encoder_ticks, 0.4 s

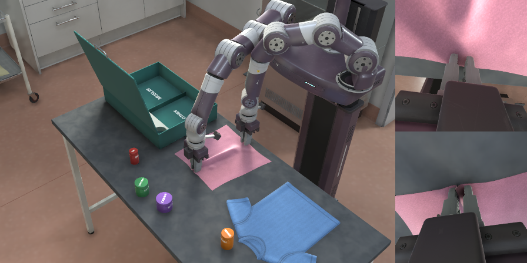R joints -11 97 -18 65 -1 37 15, 561 -95 13, 0 -1 -100, -6 -100 1, 12. L joints -47 57 35 80 1 8 43, 308 -81 15, 0 -1 -100, -6 -100 1, 13. Torso joints 853. Base. Camera 1356 885 1317, -47 -58 -66, -77 64 0
1924,3148,1844,2786,2042,2465,2215,12,1508,2697,2446,2958,2062,2134,2534,13,853,0,0,2048

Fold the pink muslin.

1924,3149,1845,2786,2042,2463,2215,8,1509,2696,2445,2958,2064,2136,2532,8,853,0,0,2048
